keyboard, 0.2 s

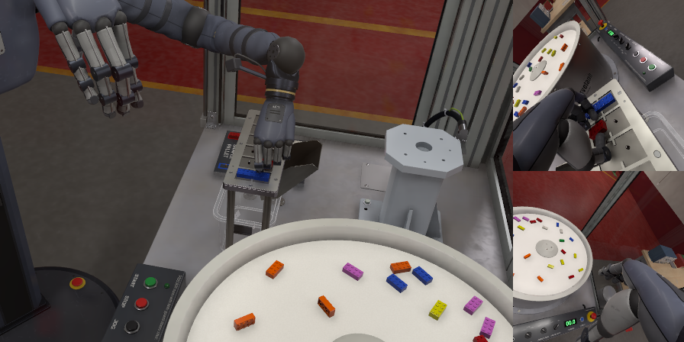R -152 343 585, 0 100 0, 68 0 -73, 96, tips 15 -12 123, 21 106 124, 4 106 125, -13 107 122, -28 104 102. L 56 746 958, 0 100 1, 18 -1 98, 11, tips 17 -28 106, 17 -66 108, 6 -43 74, -10 -40 66, -21 -39 60. Base. Camera 1721, 4 62 78, 100 -6 0

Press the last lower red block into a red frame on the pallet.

L> f5 k3 j1
